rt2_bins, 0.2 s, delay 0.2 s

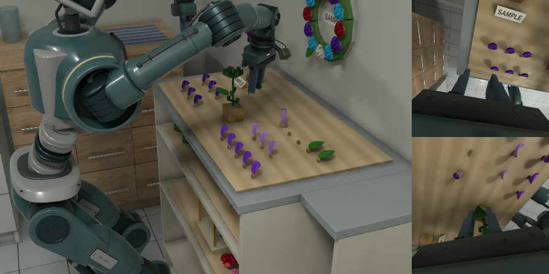R 507 -76 132, -7 12 -99, -83 -56 -1, 26. L 445 324 180, 0 0 -100, -5 -100 0, 46. Base. Camera -158 -1390 713, 32 83 -45, 93 -37 -2

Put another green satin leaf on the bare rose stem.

0 127 128 127 128 128 128 199 128 128 128 128 128 128 149 128 128 128
